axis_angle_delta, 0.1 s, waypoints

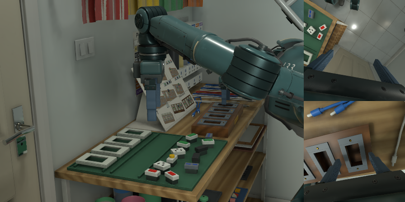R 213 -756 890, -1 0 -100, -27 -96 0, 76. L 462 207 1123, 0 0 -100, 0 100 0, 110. Base. Camera 373 1166 1396, 9 -96 -26, -100 -9 -3

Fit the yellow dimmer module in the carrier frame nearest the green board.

right position: 2.7 7.2 3.2; rotation: -0.48 -0.87 -0.12 0.1
left position: 0.0 0.0 -0.1
base: 0.0 0.0 0.0
